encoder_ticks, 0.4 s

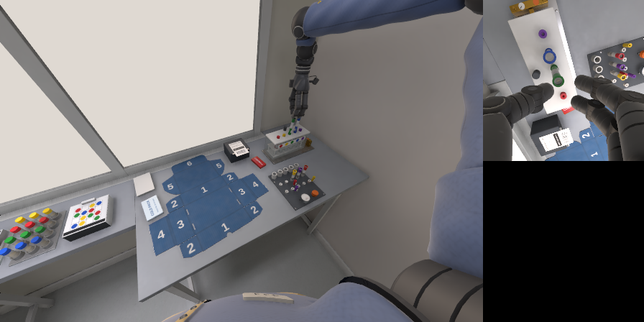R joints 126 35 -135 83 -78 35 -50, 840 -388 267, -12 0 -99, -99 3 12, 25, tips 0 -24 176, 15 24 178, -15 21 178. Torso joints 750. Base. Camera 139 -18 669, 70 -10 -71, -14 -99 0
3479,2443,514,2992,1164,2449,1479,25,0,-24,176,15,24,178,-15,21,178,750,0,0,2048

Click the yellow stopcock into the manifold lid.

3504,2536,530,3131,1165,2389,1548,25,0,-24,176,15,23,178,-15,22,178,750,0,0,2048
